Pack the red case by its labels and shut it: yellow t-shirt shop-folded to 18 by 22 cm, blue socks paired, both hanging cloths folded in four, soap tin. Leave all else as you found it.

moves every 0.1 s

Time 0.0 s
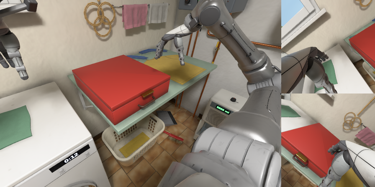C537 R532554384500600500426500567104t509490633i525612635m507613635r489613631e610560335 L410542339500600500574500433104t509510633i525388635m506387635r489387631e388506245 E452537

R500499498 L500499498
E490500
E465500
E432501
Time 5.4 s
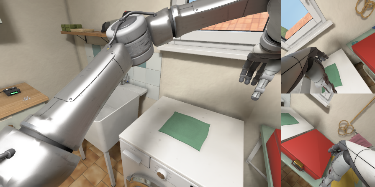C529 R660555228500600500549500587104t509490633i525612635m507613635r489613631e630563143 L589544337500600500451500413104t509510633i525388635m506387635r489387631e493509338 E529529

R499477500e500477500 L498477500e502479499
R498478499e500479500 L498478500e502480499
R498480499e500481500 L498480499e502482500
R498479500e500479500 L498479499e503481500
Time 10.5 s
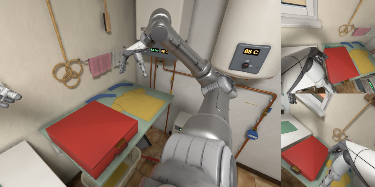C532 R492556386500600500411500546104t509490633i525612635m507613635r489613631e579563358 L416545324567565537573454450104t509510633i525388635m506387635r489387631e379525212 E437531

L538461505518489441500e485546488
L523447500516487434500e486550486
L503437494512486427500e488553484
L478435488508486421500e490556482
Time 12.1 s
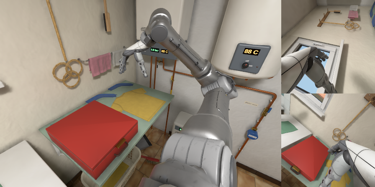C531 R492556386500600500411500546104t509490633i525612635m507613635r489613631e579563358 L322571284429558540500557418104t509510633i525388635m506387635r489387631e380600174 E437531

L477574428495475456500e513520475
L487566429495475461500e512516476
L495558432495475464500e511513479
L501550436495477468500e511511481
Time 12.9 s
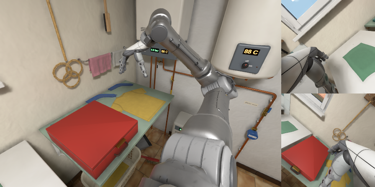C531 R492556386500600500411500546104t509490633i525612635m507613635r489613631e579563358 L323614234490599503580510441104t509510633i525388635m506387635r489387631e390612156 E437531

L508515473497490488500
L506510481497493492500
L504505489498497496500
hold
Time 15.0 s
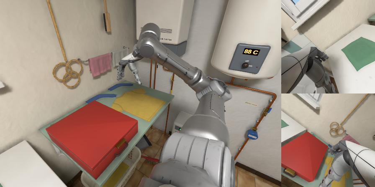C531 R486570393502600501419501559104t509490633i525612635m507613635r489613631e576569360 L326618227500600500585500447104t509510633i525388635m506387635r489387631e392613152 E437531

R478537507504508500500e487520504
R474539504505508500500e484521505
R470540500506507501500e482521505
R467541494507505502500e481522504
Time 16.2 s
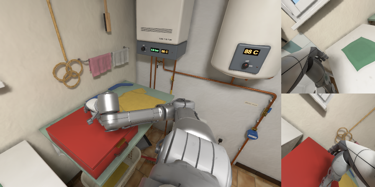C531 R439614372485595526425472560104t509490633i525612635m507613635r489613631e550595364 L326618227500600500585500447104t509510633i525388635m506387635r489387631e392613152 E437531

R470511445503489511500e477514499
R475508445502489510500e478511500
R480506448501489509500e480509500
R484503452500489508500e482507500
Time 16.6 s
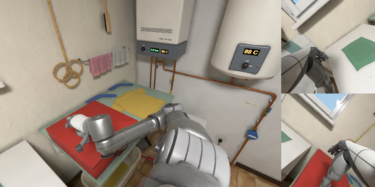C531 R427618350468591527422458547104t509490633i525612635m507613635r489613631e540601364 L326618227500600500585500447104t509510633i525388635m506387635r489387631e392613152 E437531

R488501457499490508500e485505500
R492501464499492506500e488504500
R496500472499494505500e490502500
R498499480499495503500e493501500
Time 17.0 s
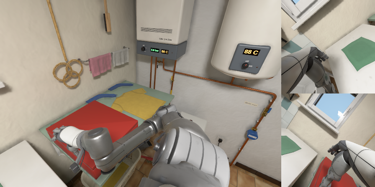C531 R422618334456587523421451538104t509490633i525612635m507613635r489613631e535603364 L326618227500600500585500447104t509510633i525388635m506387635r489387631e392613152 E437531

R499500489e496501500
Re498500500
hold
hold
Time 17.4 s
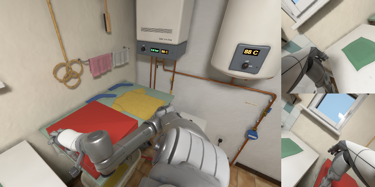C531 R421618332455587521421450536104t509490633i525612635m507613635r489613631e534603364 L326618227500600500585500447104t509510633i525388635m506387635r489387631e393613152 E437531

R501499499500500501500
hold
hold
Re501517490
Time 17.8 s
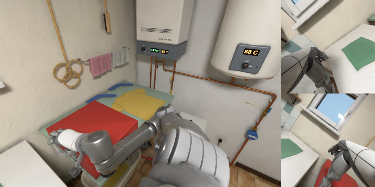C531 R421618331454586521421450536104t509490633i525612635m507613635r489613631e534604364 L326618227500600500585500447104t509510633i525388635m506387635r489387631e392613152 E437531

Re504535478
R501499499500500500500e504542470
Re502542466
Re499542462
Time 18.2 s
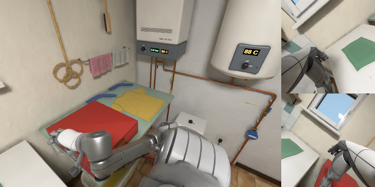C531 R421618331455587520421450536104t509490633i525612635m507613635r489613631e536619352 L326618227500600500585500447104t509510633i525388635m506387635r489387631e392613152 E437531

Re496540460
Re494537459
Re494524471
hold
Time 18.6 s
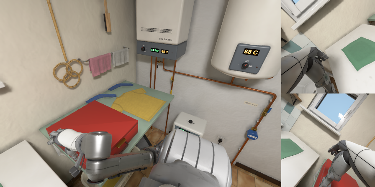C531 R421618331455587520421450536104t509490633i525612635m507613635r489613631e535634337 L326618227500600500585500447104t509510633i525388635m506387635r489387631e392613153 E437531

hold
hold
B501498499
B503492496
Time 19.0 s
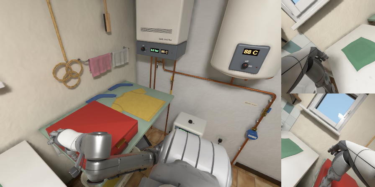C531 R421618332455587521421450536104t509490633i525612635m507613635r489613631e535634337 L326618227500600500585500447104t509510633i525388635m506387635r489387631e393613153 E437531

B507484491
B511475487
B515467483
B518459479
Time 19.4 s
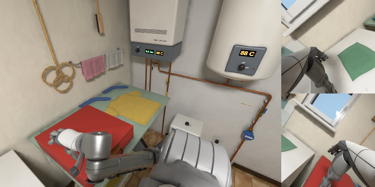C531 R421618332455587521421450536104t509490633i525612635m507613635r489613631e534634335 L326618228500600500585500447104t509510633i525388635m506387635r489387631e393613150 E437531

B520452475
B522447472
B524442469
B526439468
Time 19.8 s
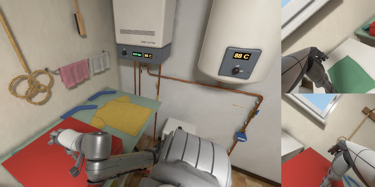C531 R421618332455587521421450536104t509490633i525612635m507613635r489613631e533634334 L326618227500600500585500447104t509510633i525388635m506387635r489387631e393613148 E437531

B527437467
B527436466
R502499500 B526436466
L502498499500499500500 B526437467
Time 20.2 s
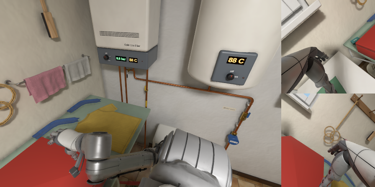C531 R422618331455587521421450536104t509490633i525612635m507613635r489613631e534634333 L326618227500600500585500447104t509510633i525388635m506387635r489387631e394613147 E437531

B525440469
L502499499500500500500 B523445471
L501499498 B521449473
B519456476
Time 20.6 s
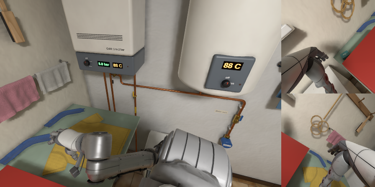C531 R421618331454587521421450536104t509490633i525612635m507613635r489613631e534634333 L326618227500600500585500448104t509510633i525388635m506387635r489387631e393613148 E437531

B517463480
B513471484
B509478489
B505487493
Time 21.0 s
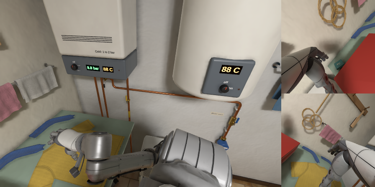C532 R421618331454587520421450536104t509490633i525612635m507613635r489613631e535634334 L326618226500600499585500448104t509510633i525388635m506387635r489387631e392613150 E437531

hold
hold
hold
L500500499
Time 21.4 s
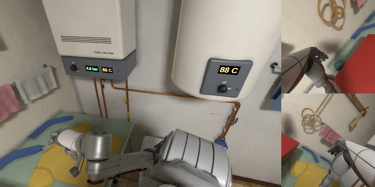C531 R421618332454587521421450536104t509490633i525612635m507613635r489613631e535634337 L326618227500600500585500448104t509510633i525388635m506387635r489387631e392613153 E437531

hold
hold
hold
hold
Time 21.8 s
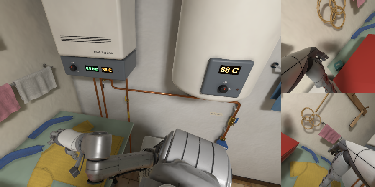C531 R421618331454587521421450536104t509490633i525612635m507613635r489613631e535634336 L326618227500600500585500448104t509510633i525388635m506387635r489387631e392613152 E437531

hold
E503501
E520504
E549509
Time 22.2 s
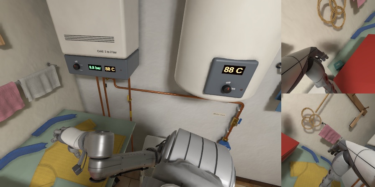C532 R426618335455587523423450539104t509490633i525612635m507613635r489613631e539634335 L326618234500600500583500444104t509510633i525388635m506387635r489387631e389613157 E439532

E584515
E614521
E636525
E645526
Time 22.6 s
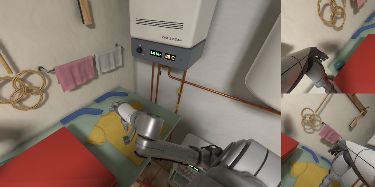C537 R485616357471587541450450571104t509490633i525612635m507613635r489613631e586632305 L350616314500600500548500412104t509510633i525388635m506387635r489387631e370610217 E467537

E640525
E623522
E595518
E559511
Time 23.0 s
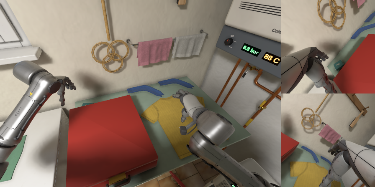C542 R551614349495587550491450586104t509490633i525612635m507613635r489613631e613629254 L412613377500600500499500400104t509510633i525388635m506387635r489387631e382608282 E496542

hold
hold
hold
hold
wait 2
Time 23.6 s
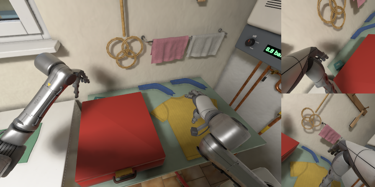C543 R559613346498587550496450586104t509490633i525612635m507613635r489613631e615629247 L422613383500600500492500400104t509510633i525388635m506387635r489387631e386608290 E500543

L502509510499500500500t500499500i500501500m500501500r500501500
L504519522497500500500t501495501i500505501m500505500r500505500
L505524527496500500500t501492501i500508501m500508500r500508500
L505523528497500501500t501494500i500510500m500511500r500510500
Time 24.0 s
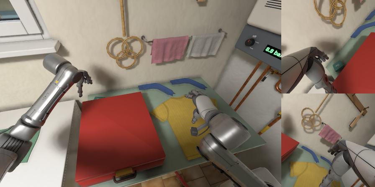C543 R559613346498587550496450586104t509490633i525612635m507613635r489613631e615629247 L423620390500600496492496400097t509505634i525393636m506392635r489391631e390607295 E500543

L505523527497500501500t501496500i500503500m500505500r500505500
L504523525497500500500t501497500i500502500m500505500r500505500
L504523525497500500500t500499500i500499500m500501500
L505523527498500500500t500491501i500506500m500503500
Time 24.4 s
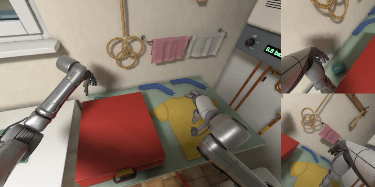C543 R559613345498587550496450586104t509490633i525612635m507613635r489613631e615629247 L425631402500599490492490401086t510501634i525398636m506399635r489399631e397605302 E500543

L505523527498500501500t500499500i500499500m500501500
L504523525498500501500t500498500i500502500
L503525515t500492500i500504500m500504500
L502527505t500501499i500499499m500501500
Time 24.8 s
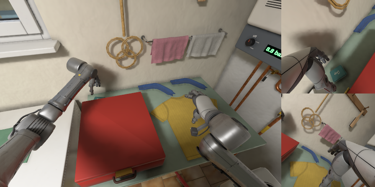C543 R558613345498587550496450587104t509490633i525612635m507613635r489613631e614629246 L427641411499599486492486401080t511496634i525401636m506401635r489399631e406602309 E500543

L501528500501500500500t499500500i500499500
L500527500t499505500i500498500m500498500
L500528500t500502500i500501500
L501527500
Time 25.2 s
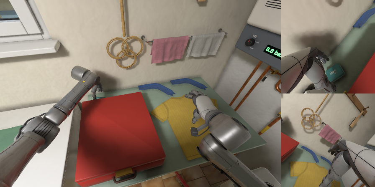C543 R559613345498587550496450586104t509490633i525612635m507613635r489613631e615629246 L427654412499599486492486401081t511498634i525400636m506401635r489399631e409605308 E500543

L500516499
L500504499
hold
hold
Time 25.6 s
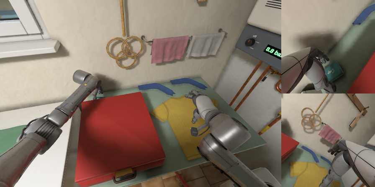C543 R559613345498587550496450586104t509490633i525612635m507613635r489613631e614629246 L427658412499599486492486401081t511498634i525401635m506401635r489399631e410606308 E500543

hold
hold
L501499499
hold
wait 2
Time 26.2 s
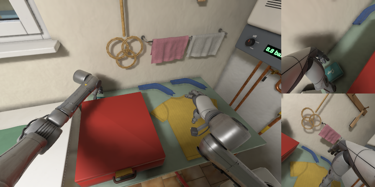C543 R559613345498587550496450586104t509490633i525612635m507613635r489613631e614629246 L427658413499599486492486401081t511498634i525401635m506401635r489399631e410606308 E500543

L500505498501500500500t500497500i500503500m500503500r500503500
L500511498502500500500t500492500i500505500
L500514498502500500500t500499500i500501500m500501500r500501500
L500514498502500500500t500497500i500502500m500501500r500501500
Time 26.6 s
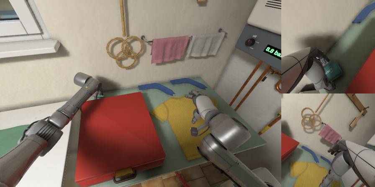C543 R559613345498587550496450586104t509490633i525612635m507613635r489613631e614629246 L427662413499599488492488401073t511493634i525404635m506403635r489402631e411608306 E500543

L500514497502500500500t500502500i500499500
L499513498502500500500
L499508498502500500500
hold
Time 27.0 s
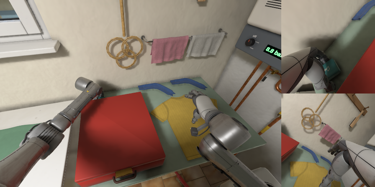C543 R559613345498587550496450586104t509490633i525612635m507613635r489613631e614629246 L427668412499600491492491401075t511494634i525403635m506403635r489402631e412610305 E500543

L501499499
hold
Lt500499500i500502500m500502500r500502500
Lt501496500i500505500m500505500r500505500
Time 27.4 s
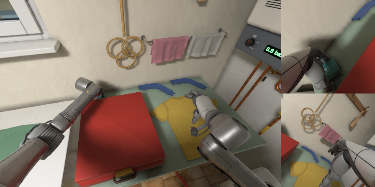C543 R558613345498587550496450586104t509490633i525612635m507613635r489613631e614629246 L427668412499600491492491401074t511494634i525404635m506404635r489403631e412611305 E500543

Lt501492500i500508500m500508500r500508500
Lt501491500i500505500m500505500r500505500
Lt501496500i500505500m500505500r500505500
Lt501497500i500504500m500504500r500504500
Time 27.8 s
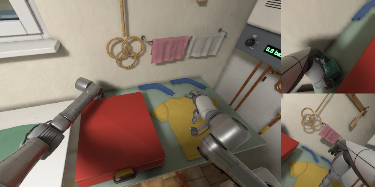C543 R559613345498587550496450586104t509490633i525612635m507613635r489613631e614629246 L427668412499600491492491401059t513486634i525411635m506411635r489411631e412611305 E500543

Lt500497500m500502500
Lt501489499i500507499m500504499
Lt501488498i500507499m500504499r500506500
Lt501482497i499510499m500506499
Lt501482497i499511499m500506499r500503500
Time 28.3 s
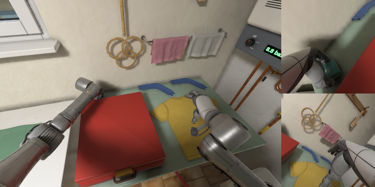C543 R559613345498587550496450586104t509490633i525612635m507613635r489613631e614629246 L427668412499600491492491401052t513483634i525415635m506415635r489415632e412611305 E500543

Lt501480497i499512499m500507499r500503500
Lt501480497m500507499
Lt501480497
Lt501479496
Lt501479496r500503499
Lt501479496
Lt501479496
Lt501480496
L500495499t501480496r500502500
L499479498t501480497
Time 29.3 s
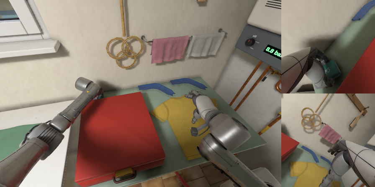C543 R559613345498587550496450587104t509490633i525612635m507613635r489613631e614629246 L427666412499600491492491401051t513483634i525416635m506415635r489415631e412610305 E500543

L497461498t501480497
L490455495500499500500t501480497
L483461491500498499500t501480497
L471473485t501480497
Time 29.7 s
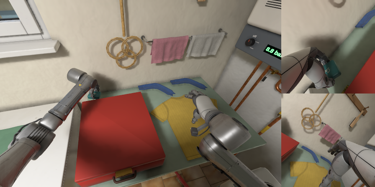C543 R558613345498587550496450586104t509490633i525612635m507613635r489613631e614629246 L422650410500600492494492401051t513483634i525416635m506415635r489415631e405608304 E500543

L462484481499498500500t501480496e471496486
L458491478499498500500t501480496
L457493477500498500500t500480496
L458494476500498500500t500480497
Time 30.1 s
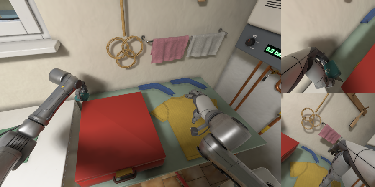C543 R559613345498587550496450586104t509490633i525612635m507613635r489613631e615629246 L404646401500600492497492400051t513483634i525416635m506415635r489415631e392608295 E500543

L460495474500498500500t500480497
L464497470499497500500t500480497
L468498465499496500500t500480496
L476500460500496500500t500480496
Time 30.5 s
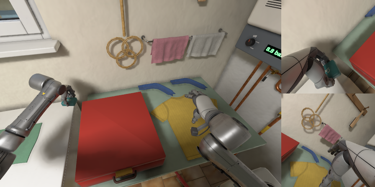C543 R559613345498587550496450587104t509490633i525612635m507613635r489613631e615629247 L389645388500600491501491400051t513483634i525416635m506415635r489415631e381609283 E500543

L483501457500496500500t500480496
L488502454499496500500t500480496
L491502453499496500500t500480497
L494503453499496500500t500480497
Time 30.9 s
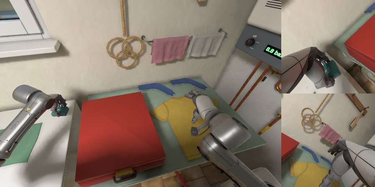C543 R559613346498587550496450586104t509490633i525612635m507613635r489613631e615629247 L384647369501600492507492401051t513483634i525416635m506415635r489415631e373613265 E500543

L496504452499497500500t500480497
L498504452499497500500t500480496
L499504452500497500500t500480496
L500505452500497500500t500480496
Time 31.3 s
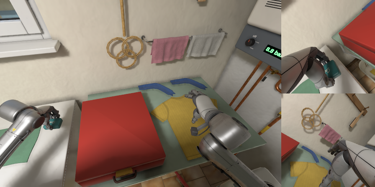C543 R559613346498587550496450587104t509490633i525612635m507613635r489613631e615629247 L382649349501600492512492401051t513483634i525416635m506415635r489415631e369616245 E500543

L501506452499496499500t500480496
L502507453499496499500t500480496
L504509453499496500500t500480497
L505513454499496500500t500480497
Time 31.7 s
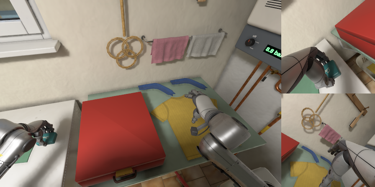C543 R559613346498587550496450587104t509490633i525612635m507613635r489613631e615629247 L383652329502600492518492402051t513483634i525416635m506415635r489415631e370617225 E500543

L506516457499495500500t500480497
L506522463499495500500t500480496
L505527471499495500500t500480496
L503527484t500480496
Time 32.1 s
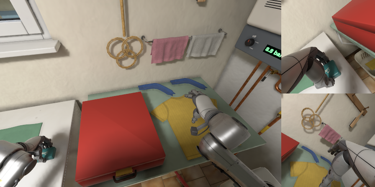C543 R559613346498587550496450586104t509490633i525612635m507613635r489613631e615629248 L385663315503600491525491404051t513483634i525416635m506415635r489415631e377620209 E500543

L501522495t500480496
L500513499t499480496
Lt499480497
Lt499480497
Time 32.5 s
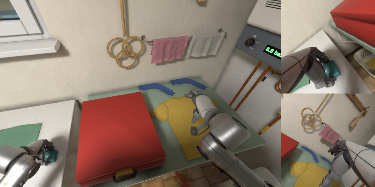C543 R559613346498587550496450587104t509490633i525612635m507613635r489613631e615629248 L385668314503600491525491404051t513483634i525416635m506415635r489415631e379622207 E500543

Lt499480496
Lt499485498i500509499m500505499
Lt500495500i500503500m500502500r500501500
Lt500501500i500499500m500499500r500499500
hold
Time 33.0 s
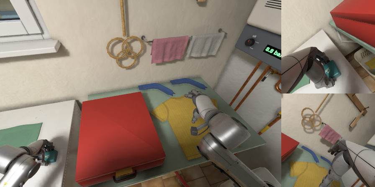C543 R559613346498587550496450586104t509490633i525612635m507613635r489613631e615629248 L385668314503600491525491404054t513485634i525415636m506414635r489414631e379622207 E500543

Li500499500m500499500r500498500
Lt500500499i500499500m500499500
Lt500502500i500497500m500497500r500497500
Lt499507500i500493500m500494500r500494500
Lt499509500i500492500m500492500r500492500
Lt499506500m500495500r500494500
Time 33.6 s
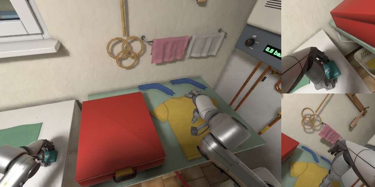C543 R559613346498587550496450586104t509490633i525612635m507613635r489613631e615629248 L385668314503600491525491404067t512491634i525408636m506408635r489408632e379622207 E500543

Lm500497500
hold
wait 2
L501497499
L501481499
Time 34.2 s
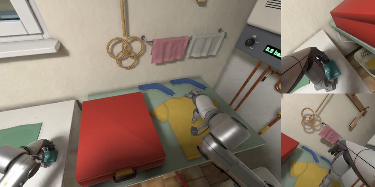C543 R559613346498587550496450586104t509490633i525612635m507613635r489613631e615629248 L385667314503600491525491404072t511493634i525405636m507405635r489405631e379622207 E500543

L500464499501500500500t500497500i500501500m500502500r500501500
L501459498504502501500t501494500i500504500m500505500r500505500
L502463497508504501500t501491500i500508500m500509500r500508500
L502466495511505501500t502490500i500510500m500510500r500511500
